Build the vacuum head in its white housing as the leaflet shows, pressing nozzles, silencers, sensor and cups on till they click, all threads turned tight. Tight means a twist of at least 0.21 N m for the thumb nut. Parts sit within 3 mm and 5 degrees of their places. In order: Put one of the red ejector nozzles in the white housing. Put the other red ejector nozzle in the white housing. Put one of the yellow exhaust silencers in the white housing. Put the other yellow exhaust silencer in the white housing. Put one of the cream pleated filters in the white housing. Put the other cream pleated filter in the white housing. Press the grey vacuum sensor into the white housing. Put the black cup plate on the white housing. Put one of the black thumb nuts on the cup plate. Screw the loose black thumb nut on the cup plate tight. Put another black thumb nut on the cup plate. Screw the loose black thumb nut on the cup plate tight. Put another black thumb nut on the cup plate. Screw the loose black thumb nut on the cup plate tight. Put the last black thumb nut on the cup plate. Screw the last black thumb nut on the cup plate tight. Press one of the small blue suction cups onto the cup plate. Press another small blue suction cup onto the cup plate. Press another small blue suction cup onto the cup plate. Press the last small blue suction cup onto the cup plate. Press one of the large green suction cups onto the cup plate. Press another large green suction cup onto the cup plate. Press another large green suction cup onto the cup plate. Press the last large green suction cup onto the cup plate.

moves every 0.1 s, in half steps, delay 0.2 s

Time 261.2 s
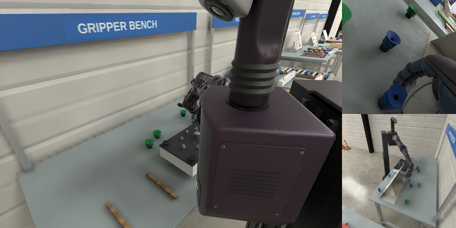C528 R538648502500600500570500572038t512513605i520564605m505563605r492534555l482533550e535562432

Rt500504500i500495500m500495500
Rt500505500i500495500m500495500
Rt500505500i500495500m500495500
Rt500505500i500495500m500495500
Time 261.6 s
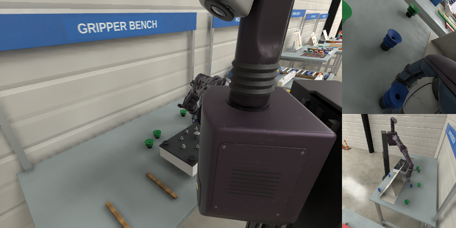C528 R538648502500600501570500572029t513517605i520558605m505558605r492534555l482533550e534562432

Rt500502500i500499500m500499500
Rt501508498i500497499m500497499r500500499l500500499
Rt501515496i499494498m499495498r500500497l501500498
R498484495500498500500t502519494i499491497m499492496
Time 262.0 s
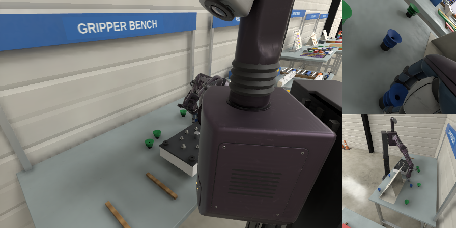C528 R538648502500600501570500572023t513519605i520555606m505555606r492534555l482533550e534562432

R491456495500496500500t501517495l501500498
R478432484500488500500t501517495i499489497m500490496r500500498l501500498
R460418467498478499500m500491497r500500498
R450418449500468500500r500500498l500500498
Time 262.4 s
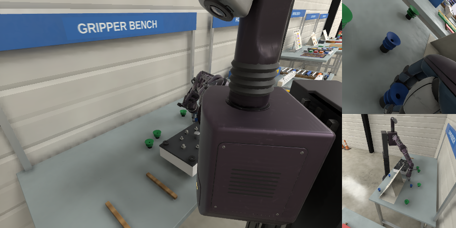C528 R538645502500600500569500573019t513523604i520554605m505554605r492534553l483533548e537558433

R450424435499462502500t502517495i498492497r500500498l500500498e584442482
R463432418499458502500e587450475
R480438404499458502500m500493497r500500498l500500498e587450466
R496442395498460499500e581446460
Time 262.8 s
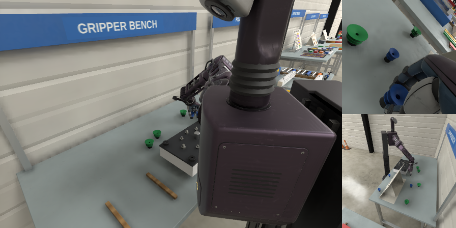C528 R528627491500600501549499587016t512523604i520552605m505552605r492534550l482533546e557541430

R506448390498462499500e577448454
R513450388498462499500t501516495r500501499l500501499e572448449
R517452389497462501500e566446442
R518458398497464501500e558452442
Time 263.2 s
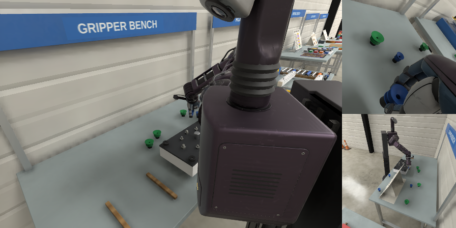C528 R527616473500600501526499597016t513524604i519552605m505552605r492534549l482533544e570533423

R514468414498470499500e547464448
R509478442496480499500r499501499l500501499
R503490472
hold
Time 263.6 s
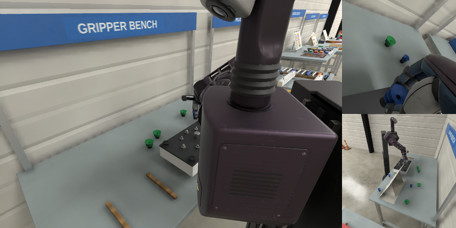C528 R531607453499600502502498600015t512524604i519552605m505552605r492535548l482534543e582523411

hold
hold
hold
hold
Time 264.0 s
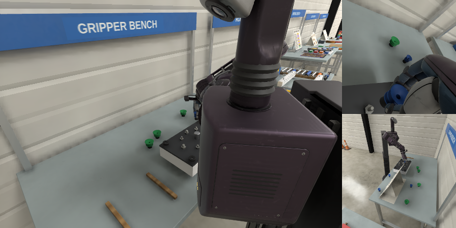C528 R531606449500600500498500600015t512524604i519552605m505552605r491536547l482535543e584521409

R498522499
R498544499
R496552501
R496544499
R497530497
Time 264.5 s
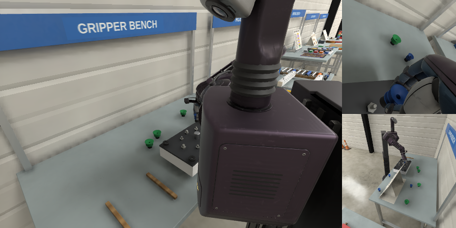C528 R531610449500600500498500600015t512524604i519552605m505552604r491536547l482535543e583524411

R499518497
R499512497
R499512497
hold
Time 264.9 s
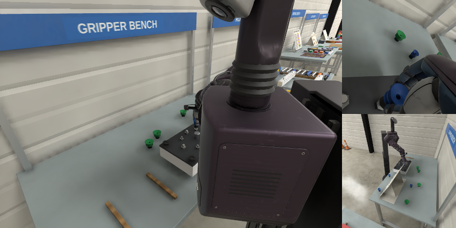C528 R531618449500600500498500600018t512523604i520553605m505553605r491536547l482535543e581529414

hold
hold
R499506497t502522493i499489497m499489496
R499516497t504533485i498483494m499484492l500500501
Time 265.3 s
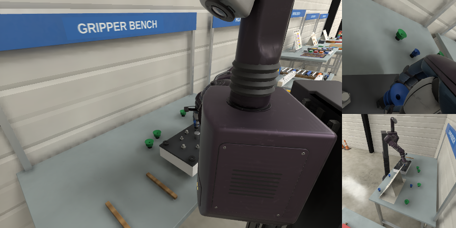C528 R531619449500600500498500600020t512522604i520554605m505554605r491536547l482535543e581529415

R496520499t505536483i497481493m499482491
R499522497t505537482m499482491
R498522499i497481492
R498518499l500500499
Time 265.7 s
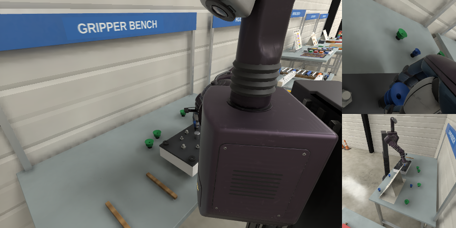C528 R531620449500600501498499600019t512523604i521554605m505554604r491536547l481535543e580530416

R498506499
R497488503m504490495r500501499e509500492
R497478503e510494491
R497472503
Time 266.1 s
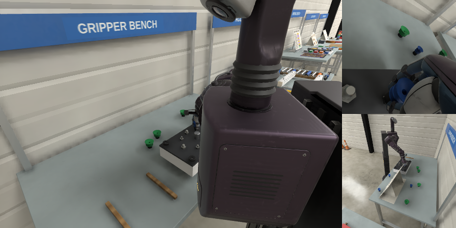C528 R531623449500600499498501600008t512528603i523551604m501546602r491536547l481535543e580532416

Rt505531483i493481493m502487493
hold
Rt505529485i492479492m502485492
Rt505527485i492478491m503489494
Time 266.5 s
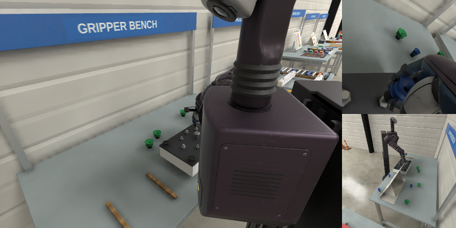C528 R531620449500600500498500600007t512531602i525553605m502548603r491536547l481535542e581530415

hold
R499502497
R497508497t499525488i498472489m500494497
R496516499t497518492i502474490m500506504
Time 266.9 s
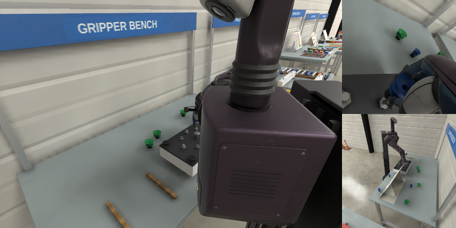C528 R531620449500600500498500600005t518532602i516557606m505542601r491536547l481535542e581530415

R498522499t497518492m500508505
R499522497i495478492m500501501
Rt506520490i491480492m500494496
R501506498t510522489i491480491m500492495
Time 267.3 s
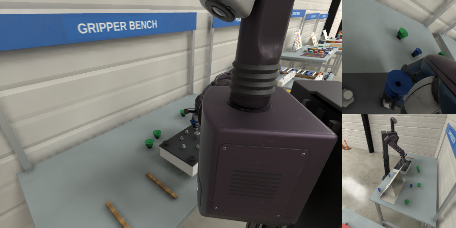C528 R531623450500600500498500600000t508535601i527552605m505542601r491536547l481535542e580532416

R499492497t510523488i492476489
R496480499t507524486i496490496m499490495
R496478501i497497500m502491496
R496486499t504515491i498495498
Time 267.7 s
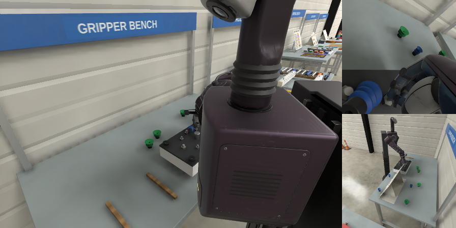C528 R531622449500600500498500600000t511542599i519537599m502540600r491536547l481535542e580531416

Rt500481509i501508504m501511507r500499502l501500502
Rt500486510i502504504m501507507r500497509l501498508
hold
Rt499486507i500502502m501509505
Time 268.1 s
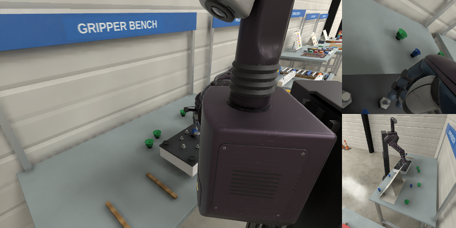C528 R531620449500600500498500600000t513549596i519539602m504536599r491536547l481535543e581530415

R498478499t499470505i500516500m501524504
R496452499t498467504i501518501m501523503
R479440499500492500500i502518501
R455446502500484500500i500512501m500514502
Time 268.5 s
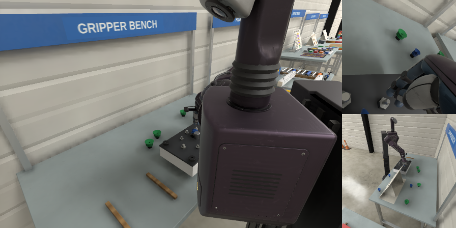C528 R531618450500600500498500600000t514548599i521544606m504538601r491533555l482533550e581529414

R427466505500474500500i499504500
R406490508501464498500i498501498e458514536
R395508511500460500500i498500499m500501500e451528545
R393514510500460500500e447534545
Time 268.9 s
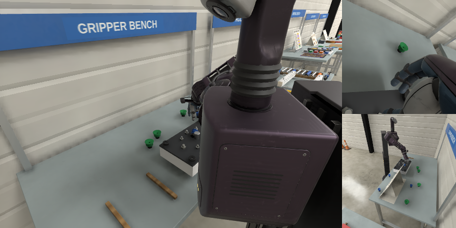C528 R523608450500600500487500599034t512516604i521563607m505562605r491533556l482533550e579523414

R404512508500464500500
R420510505502470501500
R451506502502482501500
R481502500
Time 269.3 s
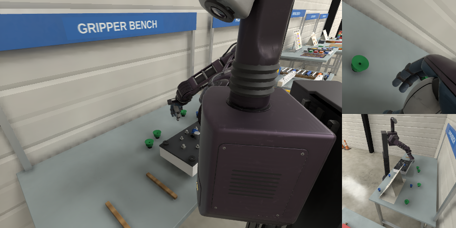C528 R502610453501600499461501592035t512515604i520563606m505563605r491533556l482533550e568529423

R496500499499498502500
hold
hold
B499500500
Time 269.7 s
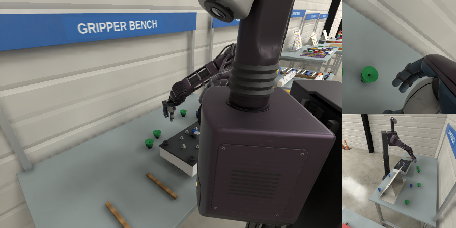C528 R496611453500600500453500588035t512515604i520563606m505563605r491533556l482533550e564531425

B494499502
B485497506
B474495509
B465493512
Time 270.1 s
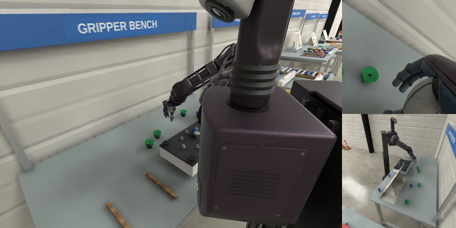C528 R496611453500600500453500588035t512515604i520563606m505563605r491533556l482533550e565531425

B457491515
B451490517
B445489519
B440488522
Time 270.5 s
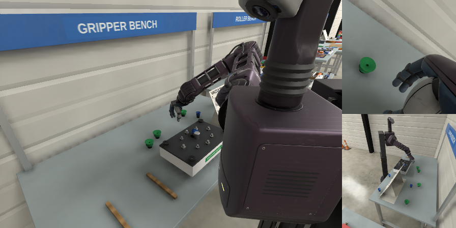C528 R506611452500600500450500586035t512515604i520563606m505563605r491533556l482533550e576531427

B438487523
B437487522
B437487522
B438487522
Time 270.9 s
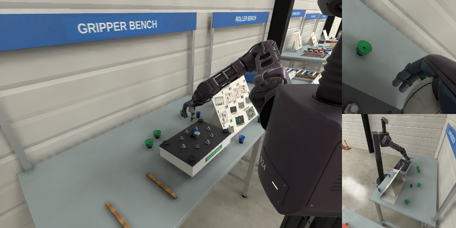C528 R523611451500600500444500583035t512515604i520563606m505563605r491533556l482533550e595531430

B442488521
B446489519
B452490517
B459492514
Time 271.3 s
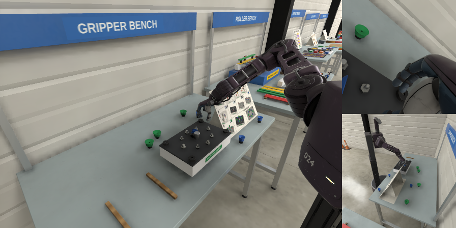C528 R542611451500600500439500579035t512515604i520563606m505563605r491533556l482533550e614531435

B468494511
B477495508
B486497505
hold
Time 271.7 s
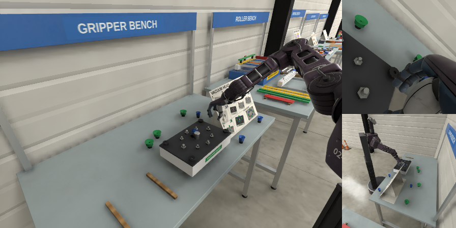C528 R555611452500600499435500576035t512515604i520563606m505563605r491533556l482533550e628531439

hold
R475498487500492500500 B500500500
R454498476500484500500
R431496467500474500500
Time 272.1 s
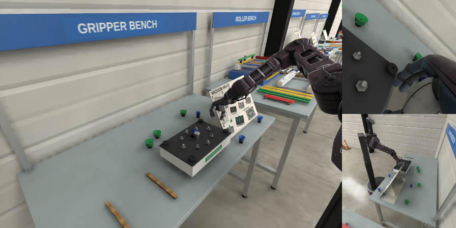C528 R557611452500600500435500576035t512515604i520563606m505563605r491533556l482533550e630531440

R415496459503468499500
R406496454502466501500
R408498455500468500500
R423502462500472500500
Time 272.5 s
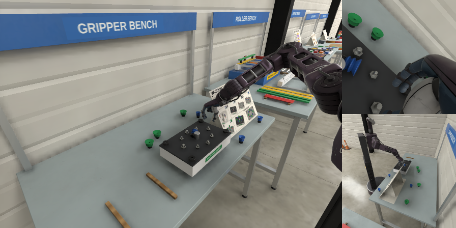C528 R544610446500600500423500563035t512515604i520563606m505563605r491533556l482533550e622535442

R443506470500478500500
R468504483
R489500491501496503500
hold
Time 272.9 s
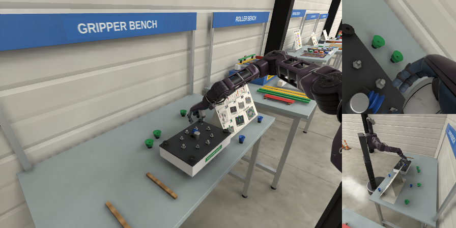C528 R528611439501600500412501547035t512515604i520563606m505563605r491533556l482533550e611543443

hold
hold
hold
R500500500
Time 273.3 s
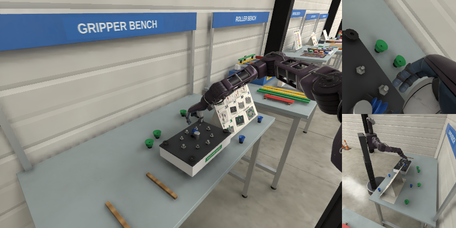C528 R527611438500600500411500545035t512515604i520563606m505563605r491533556l482533550e610544443

hold
R500500500
hold
R501500498
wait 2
R503506502485498505500
R509516505471496513500
R511520509466498517500
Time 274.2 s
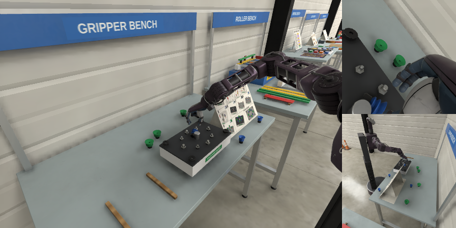C528 R527612438499600496411500545035t512515604i520563606m505563605r491533556l482533550e610543443

R508522510466500517500
R503524507473500514500
R502522504479500511500
R500514500
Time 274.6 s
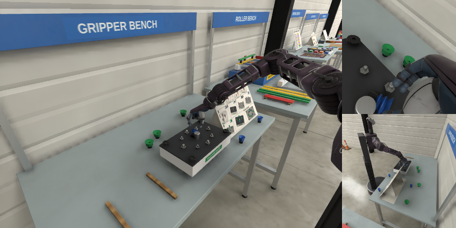C528 R528616440489596476410501544035t512515604i520563606m505563605r491533556l482533550e613541443

hold
hold
R500500496
hold
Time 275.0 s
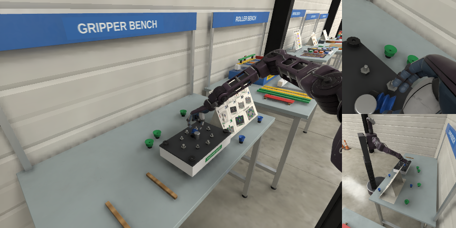C528 R528618440485594469410500544035t512515604i520563606m505563605r491533556l482533550e612542443

hold
R500502496
R500506496
R500510493
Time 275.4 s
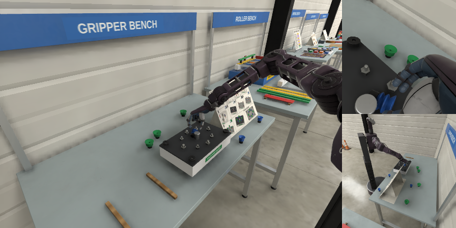C528 R528618440485594469410500544035t512515604i520563606m505563605r491533556l482533550e612542443

R500512493
R498512492
R499510494
R499510494
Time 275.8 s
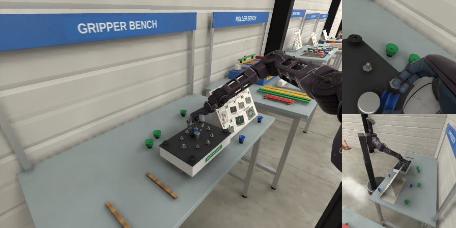C528 R528620439485594469410500544035t512515604i520563606m505563605r491533556l482533550e612543443

R498510492
R498510492
R498510492
R499510494
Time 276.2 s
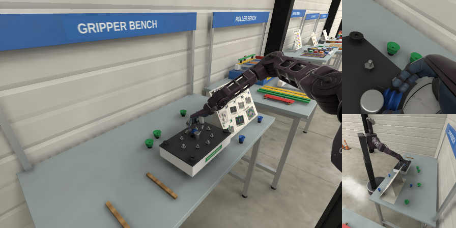C528 R527623438485594469410500544035t512515604i520563606m505563605r491533556l482533550e611544443

R499510494
hold
hold
Rm501501500
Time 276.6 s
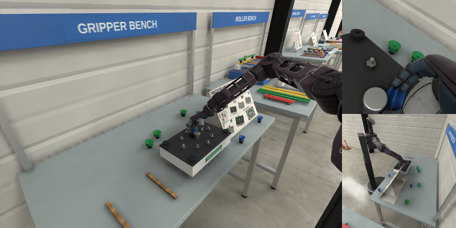C528 R527625438485594469410500544035t512515604i520563606m505562605r491533556l482533550e610545443

Rm501502500
Rt500504500i500496499m501498500
Rt500505500i500494499m500496500
Ri500495500
Rt500504500i500496500m500496500
Rt500503500i500496500m500496500
Rt500504500i500498500m500496500
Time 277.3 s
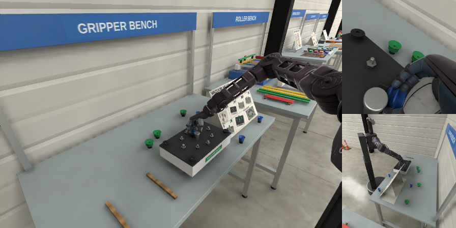C528 R527625438485594469410500544027t512519604i520558605m505559605r491533556l482533550e609545443

Rt501500500i501500500m500501500
Rt501505499i500498499m500499499r500500499l500500499
Rt501511497i499495498m500496498r500500498l501500498
Rt501515496i499493498m500493498r500500497
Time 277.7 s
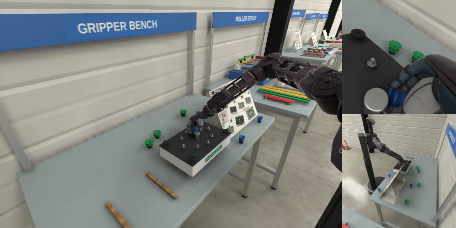C528 R527625438485594469410500544025t512520605i520557605m505557605r491533556l482533550e609545443

Rl501500498
Ri499493499r500500498l501500498
Ri499492499m500494498r500500498
Rm500493498r500500498l500500498
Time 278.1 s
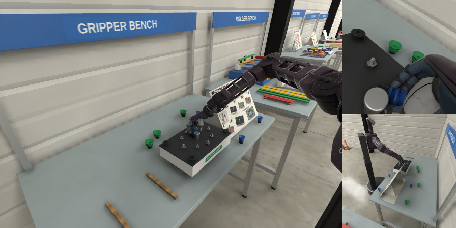C528 R527625438485594469410500544021t513523604i520556605m505556605r491533553l482533548e609545443

Rt501513497i499492498r500500498l500500498
hold
Rr500501498l500501498
hold
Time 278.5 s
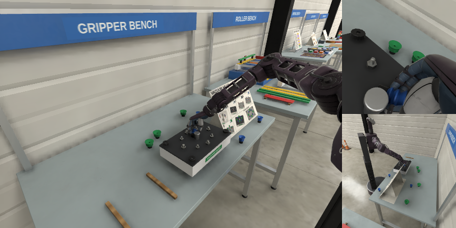C528 R527625438485594469410500544019t513523604i520555605m506554605r492533551l482533546e609545443

R500500496
Rr500501498l500501499
hold
hold
R500496500
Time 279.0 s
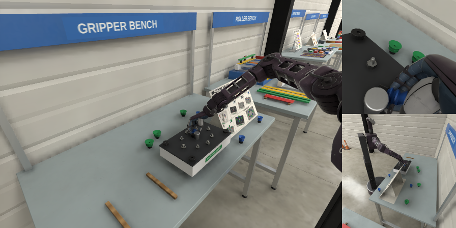C528 R527625438485594469410500544018t512524604i519554605m506554605r492534548l482534544e609545443

R498490503
R499484506
R500478507
R500468507507500497500
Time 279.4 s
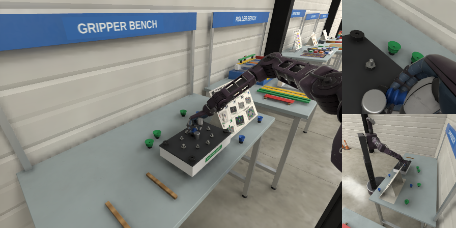C528 R527624438485594469410500544017t512524604i519554605m506554605r492535548l482535543e610545443

R501458506516500493500
R499450497523500489500
R498446492530500486500
R493450484534500483500
